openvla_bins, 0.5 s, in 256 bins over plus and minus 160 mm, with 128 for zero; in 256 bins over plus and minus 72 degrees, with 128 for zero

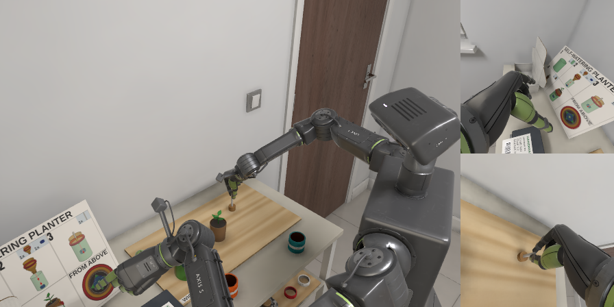R 8 155 1474, 5 83 56, -49 -47 74, 0, tips 16 36 125, 17 55 126, 6 44 69, -10 41 61, -21 40 55. L -255 275 898, -53 35 77, 67 -39 64, 72, tips 15 12 123, 15 -106 124, 6 -44 75, -10 -40 66, -21 -39 60. Base. Camera 982, 1 -85 -52

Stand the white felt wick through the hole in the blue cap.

127 99 105 128 122 124 0 128 128 128 128 128 128 128 128 128 128 128 128 128 128 128 128 128 128 128 128 128 189 128 128 128 128 128 128 128 128 128 128 128 128 128 128 128 128 128 128
